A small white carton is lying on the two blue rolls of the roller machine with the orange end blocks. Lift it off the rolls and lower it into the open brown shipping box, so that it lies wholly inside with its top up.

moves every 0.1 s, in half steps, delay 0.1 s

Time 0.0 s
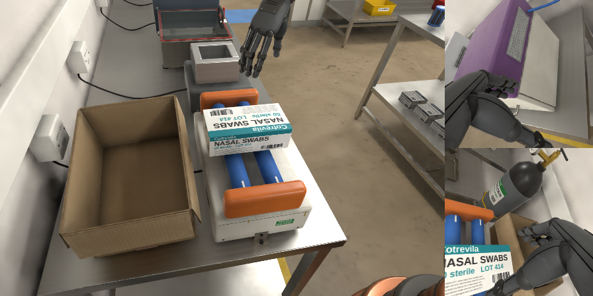C545 R521568380501600501444501417080t513490603i518589604m503590605r489590602e572477355 L593561215499600500556500583081t513510603i518411604m503411605r489410602e658457244

hold
Rt500499500i500502500
Rt500493497i500508496m500505498r500502499
Rt500486493i500514492m500512494r500508496
R500500500t499483489i500519487m500516489r500512493
Rt500485488i500515489m500516488r500518487
Rt499492492i500510491m500511491
Rt501496495i500505495m500506495
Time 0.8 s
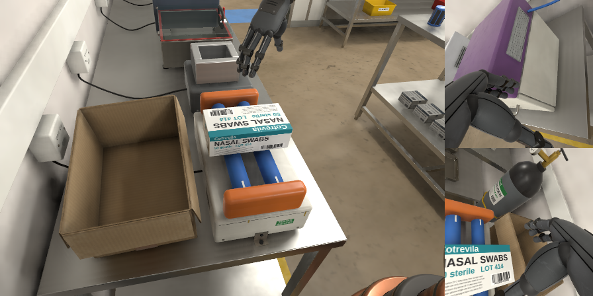C545 R521568380501600501444501417080t512471592i518607593m503607594r489605593e572478355 L593561215500600500556500583081t513510603i518411604m503411605r489410602e658457244

Rr500504497
hold
L500498500
R502506499e500506500 Le507504501
R502514499e500514500 Le513508500
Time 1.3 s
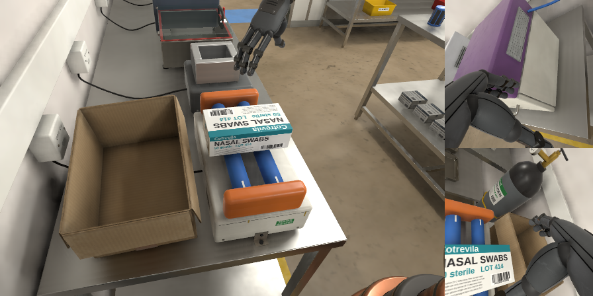C545 R521568380500600501444501417080t513469589i518610590m503611591r489611588e572478355 L592561215500600500556500583081t513510603i518411604m503411605r489410602e658458244

R500520500e500522500 Le518514500
R500524500e500526500 L502496499e522516500
R500532500e500532500 Le526522498
R500536500e500538500 Le528526497
R500538500e500538500 Le529530499
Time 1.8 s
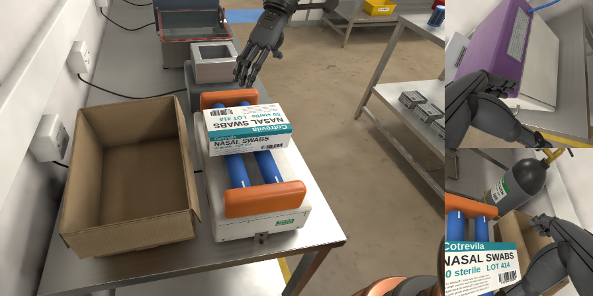C545 R521576380501600501444501417080t513469589i518610590m503611591r489611588e572486356 L593561215500600500556500583081t513510603i518411604m503411605r489410602e664463244

R502538499e502540499 Le529530499
R502540499e500540500 Le527532500
R500538500e500540500 Le524532499
R500536500e500538500 L500500500e522532500
R500532500e500534500 Le520530499
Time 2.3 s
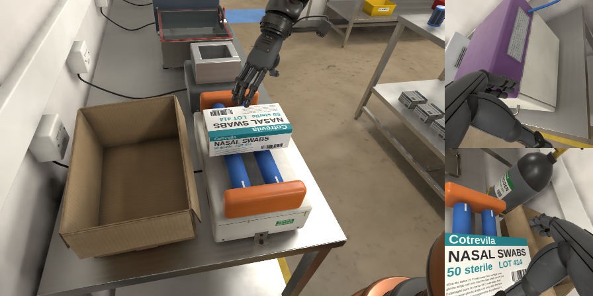C545 R521588380501600501444501417080t513469589i518610590m503611591r489611588e572497355 L593561215500600500556500583081t513510603i518411604m503411605r489410602e671471244

R501528502e500530500 Le515524499
R501522502e500524500 L500500500e512520501
R500518500e500518500 Le509516500
R500510500
hold
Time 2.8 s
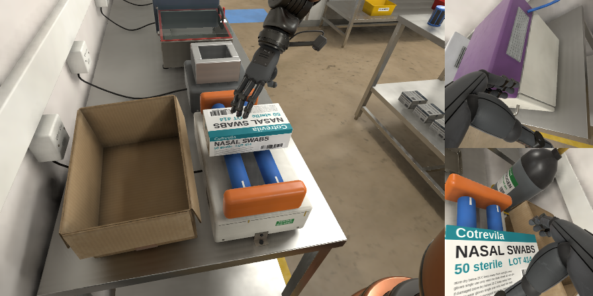C545 R521592380501600501444501417080t513469589i518610590m503611591r489611588e572502355 L593561215499600500556500583081t513510603i518411604m503411605r489410602e674476244

hold
hold
hold
R499500498500492500500t499501502i500495504m500496503r500496503
R496502497501482502500t499505505i500494505m500495504r500494504
R495502498499472503500m500495504r500494504
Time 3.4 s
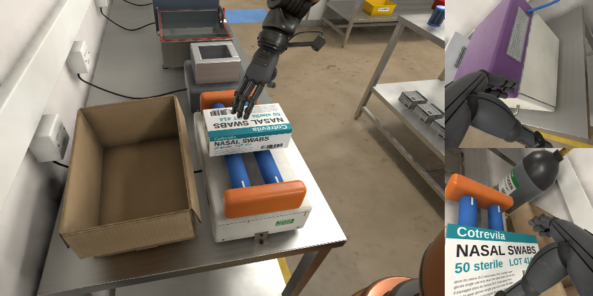C545 R521593380500600501449501414080t512470591i518607593m503608593r489608590e571503356 L593561215499600500556500583081t513510603i518411604m503411605r489410602e674476244

R495502498499466503500t500504503i500496502m500496503r500496503
R495504498501464502500i500498501
R494504496502464504500t500501501
R492502497500464504500t500499499
R493502499499464503500t500503501i500496502m500498501
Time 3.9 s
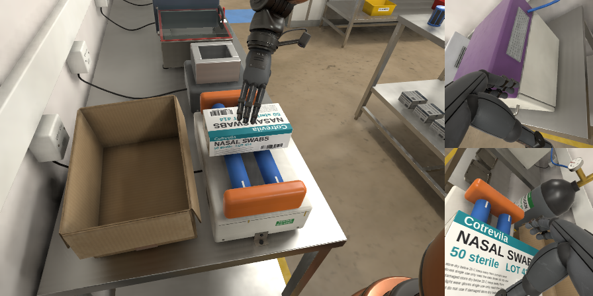C545 R519593379497600500481500402080t513475594i518603595m503604596r489604593e568510358 L593561215499600500556500583081t513510603i518411604m503411605r489410602e674476244

R493502499501464502500t501500500i500501500m500501500
R495504498501464502500t500504503i500498501m500499501
R495502498500468504500t500507505i500497502m500498501
R495502498499472503500t500511506i500493503m500496501
R496502497501478502500t500497498i500502499m500501499
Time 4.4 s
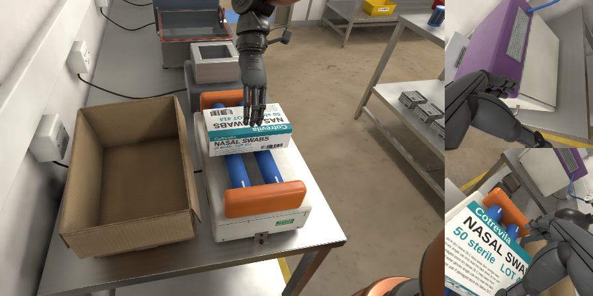C545 R517594379495600499512500401080t513481598i518599598m503601597r489604593e564516359 L593561215499600500556500583081t513510603i518411604m503411605r489410602e674476244

R497502499501486502500m500502499
R500500500500492500500
Rt500497498
R500500500500500500500
hold
R500502500m500501500r500499501
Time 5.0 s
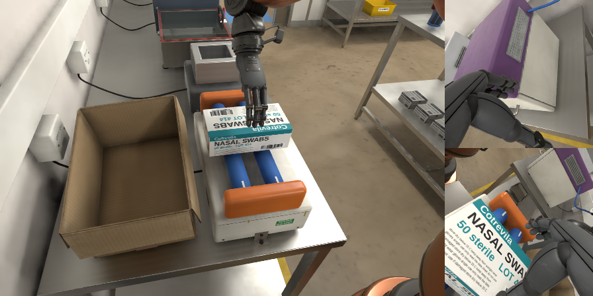C545 R517595378494600499519500402080t513475595i518603595m503603596r489604593e563518359 L593561215499600500556500583081t513510603i518411604m503411605r489410602e674476244

R500516500t500504502i500498501m500499500
R500530500t500501501i500499501m500499501
R500536500t500503501i500498501
R500534500t500499500i500496503m500497503r500495503
R500528500t500502501i500495503m500496503
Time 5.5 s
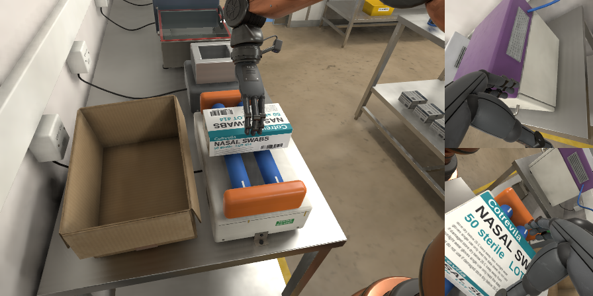C545 R517602378494600499519500402080t513477596i518601597m503602598r489602595e562522360 L592561215499600500556500583081t513510603i518411604m503411605r489410602e674476244

R502522499t500500501i500496503m500495503r500495503
R502512499t500501501i500496503m500495503r500496503
Rt500502501i500499500m500495503r500496503
Rt500504502i500501499m500496503r500496503
Rt500504502i500501499m500495503r500495503
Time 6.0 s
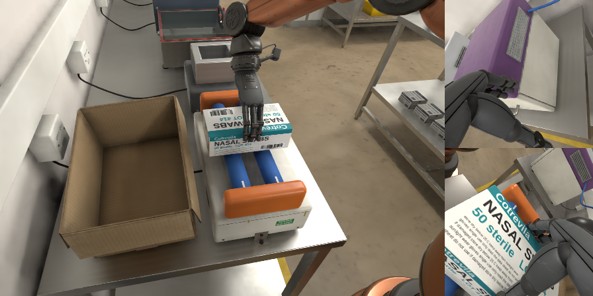C545 R517605378494600499519500402080t513480598i518597599m503595602r490595599e561523361 L593561215499600500556500583081t513510603i518411604m503411605r489410602e674476244

Rt500504503m500497502r500494503
Rm500500499r500499500
Rt500502501i500498501m500498500r500498501
Rt500508502i500495502m500496500r500497501
Rt501513504i500492503m500493502
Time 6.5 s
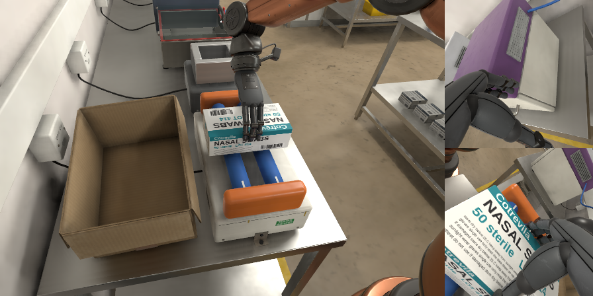C545 R517605378494600499519500402080t512483600i518597599m503594603r489595600e561523361 L593561215499600500556500583081t513510603i518411604m503411605r489410602e674476244

Rt501513504r500495501
Rt500512504i500494503m500492502
hold
Ri500495502r500497501
Rr500498501
R500498500
R500480500501504502500
R500458500501508502500r501496501
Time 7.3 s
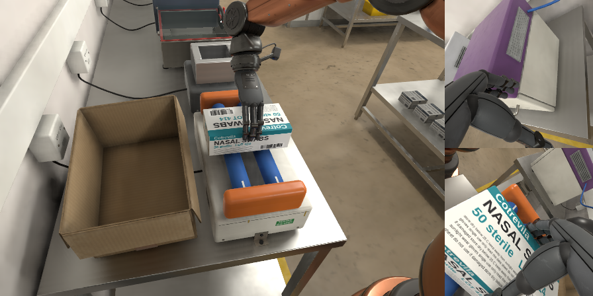C545 R517603378494600499518500402080t513485601i518594600m503593604r489594600e562522360 L592561215500600500556500583081t513510603i518411604m503411605r489410602e674476244

R496434497503518501500
R490424494503526501500
R479432488504534503500
R469450482504538503500
R458470479502538504500
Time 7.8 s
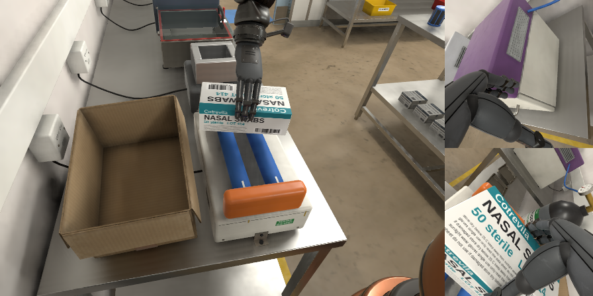C545 R512587376493600504492503400080t514485601i518594600m503593604r490593600e566509356 L593561215499600500556500583081t513510603i518411604m503411605r489410602e674476244

R452484475502538504500t498511503i500496502r500497501
R449492474504538503500
R448496472504536503500
R447498470504538503500
R445500471504538503500t497510503
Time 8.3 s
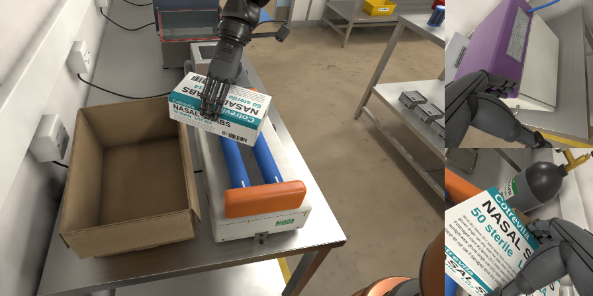C545 R498585369493599510458506410080t514485601i518595601m503593604r489593600e565506351 L592561215499600500556500583081t513510603i518411604m503411605r489410602e674476244

R445500471504538503500
R446500473504538503500
R448500472504538503500
R447502470504538504500
R445504471504536504500
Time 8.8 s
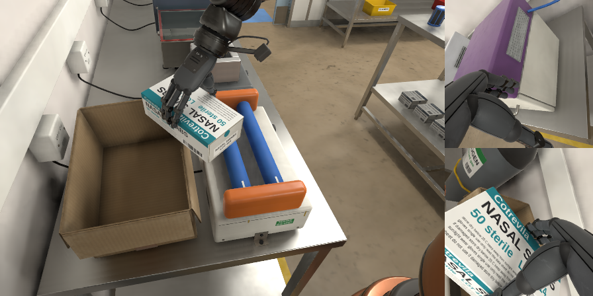C545 R483586362495599515428507431080t512484601i518595601m503593604r489593600e562505344 L592561215499600500556500583081t513510603i518411604m503411605r489410602e674476244

R446504473504536503500
R446506473504538503500
R445508471504538503500
R448508472504538503500
R446508473504538503500
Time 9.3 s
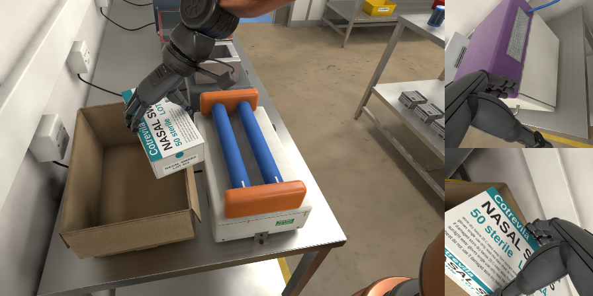C545 R468588355499598520409507460080t512484601i518595601m503593604r489593600e556509334 L592561215499600500556500583081t513510603i518411604m503411605r489410602e674476244

R446508473504538503500
R446508473504538503500
R452506475504534503500
R457504477504530503500t499510503i499496501m501493502r501496501
R468504485504524503500
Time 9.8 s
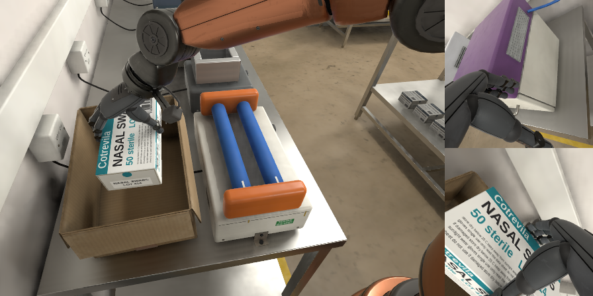C545 R455590349504597522401506492080t512484601i518594601m503593604r489593600e547520320 L592561215499600500556500583081t513510603i518411604m503411605r489410602e674476244

R477502489502518504500
R488500495
hold
hold
hold
hold
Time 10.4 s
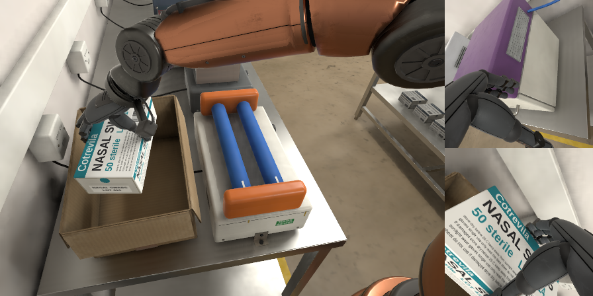C545 R452591347504597523400504499080t513484601i517594601m503593604r490593600e545524317 L592561215499600500556500583081t513510603i518411604m503411605r489410602e674476244

R502498499
R503496501
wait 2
R502498499
hold
R501512502502500499500t499509502i500497501m500492501r500496502
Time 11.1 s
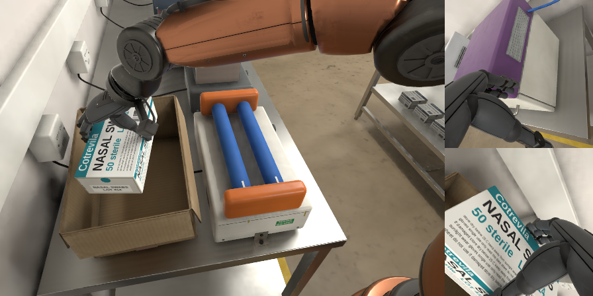C545 R452591347504597523400504499080t513484601i517594601m503593604r490593600e545524317 L592561215500600500556500583081t513510603i518411604m503411605r489410602e674476244

R503536505
R503562510
R504582513r500493502
R504592516502500499500
R505594515
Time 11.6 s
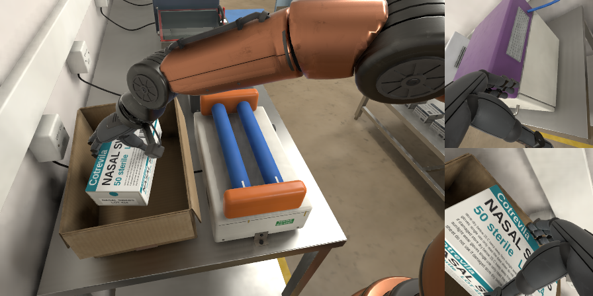C545 R453608350505597524400505499080t514486601i517595600m503593604r489593601e543533319 L592561215499600500556500583081t513510603i518411604m503411605r489410602e674476244

R504588513
R504580513t496507502
R504564512500498500500
R504548507
R503532505
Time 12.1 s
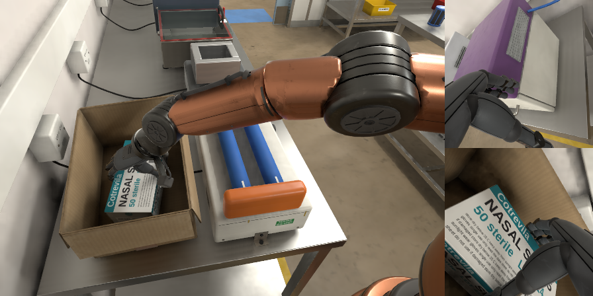C545 R453628353505597524400505498080t513485601i517594600m503593604r489593601e541547323 L592561215500600500556500583081t513510603i518411604m503411605r489410602e674476244

R503526505
R503524505
R502524504
R500516504
R502508504
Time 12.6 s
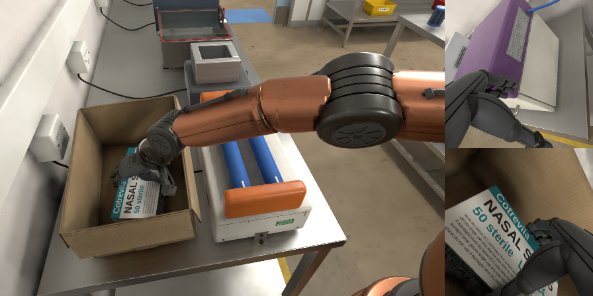C545 R454634354504597524400505498080t513485601i517594600m503592604r489592601e541553325 L593561215499600500556500583081t513510603i518411604m503411605r489410602e674476244

Rt496509502i501497502r501494502
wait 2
Rt498504501i500498501m500496501r500497501
Rt500499500i500499500m499500500r499500500
Rt500497499i500502499m500502499r500502499
Rt499496498i500504497m500504497r500504497
Rt503493495i500508494m500510493r500511492
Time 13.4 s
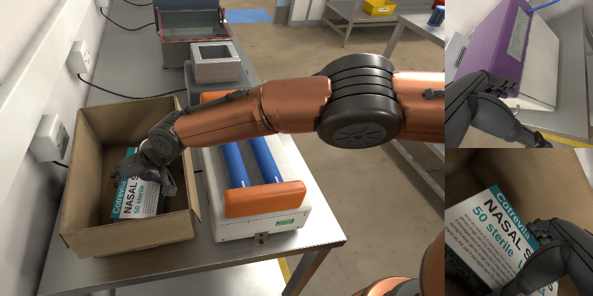C545 R454635354504597524400504498080t514482600i517597600m503594603r489594600e541553325 L593561215499600500556500583081t513510603i518411604m503411605r489410602e674476244

Rt499493494i500509492r500509493
Rt498495496i500507495r500506496
Rt498499499i500500501m501502499
R499488498
R499468494i500496503
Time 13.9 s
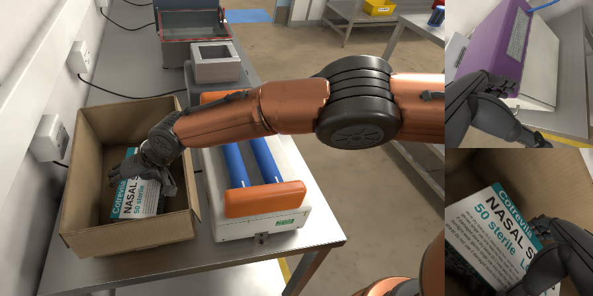C545 R454635354505597524400505498080t513476595i517605594m503604597r489603594e541553325 L593561215499600500556500583081t513510603i518411604m503411605r489410602e674476244

R497450490
R499436489e500450478
R498426487e502448472
R496414484e506440477
R498406483e510434484
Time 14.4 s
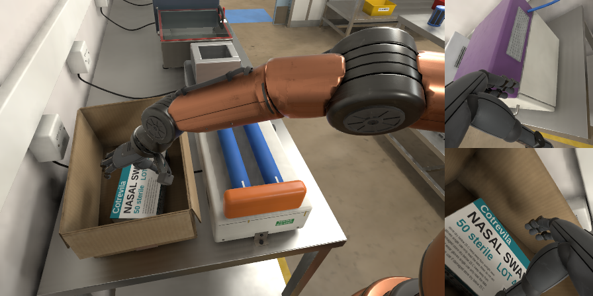C545 R453620352505597524400505498080t513476596i517602596m504603597r489603594e542539320 L593561215500600500556500583081t513510603i518411604m503411605r489410602e674476244

R503402483
R519410484502500499500
R542420481
R556436483
R563450487
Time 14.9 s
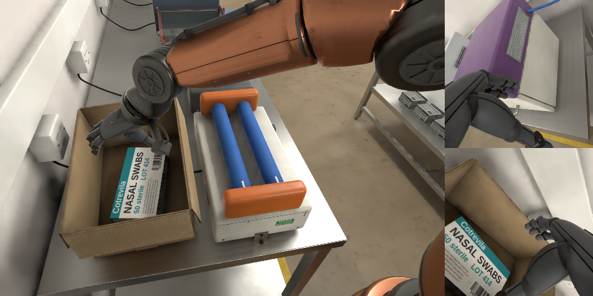C545 R460595346504597525400505499080t513476596i517602596m504603597r489603594e549516315 L592561215500600500556500583081t513510603i518411604m503411605r489410602e674476244

R553466489
R538478492
R525488496 L500500500
R511494499
hold
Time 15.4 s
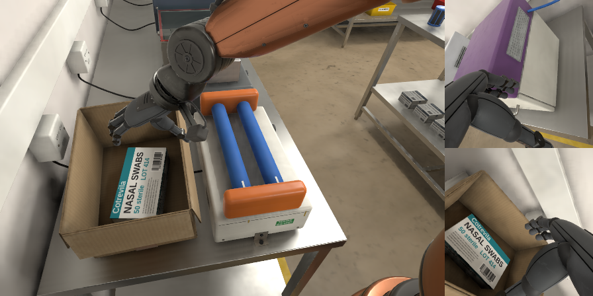C545 R469589345505597525400505499080t513476596i517602596m504603597r489603594e555505314 L593561215500600500556500583081t513510603i518411604m503411605r489410602e674476244

hold
hold
hold
hold
hold
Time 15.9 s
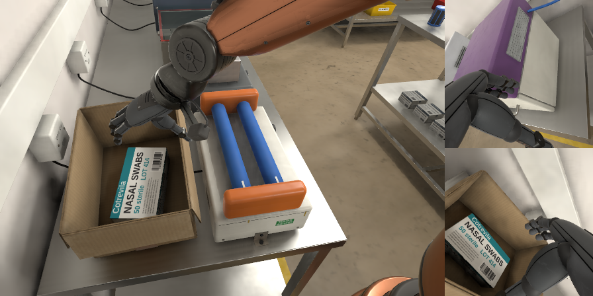C545 R469589345505597525400505499080t513476596i517602596m504603597r489603594e555505314 L593561215499600500556500583081t513510603i518411604m503411605r489410602e674476244

hold
hold
hold
hold
hold
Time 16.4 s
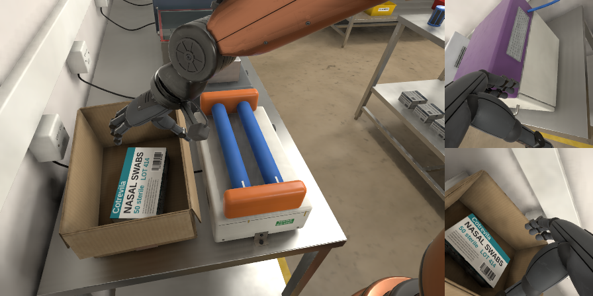C545 R469589345505597525400505499080t513476596i517602596m504603597r489603594e555505314 L593561215499600500556500583081t513510603i518411604m503411605r489410602e674476244

done
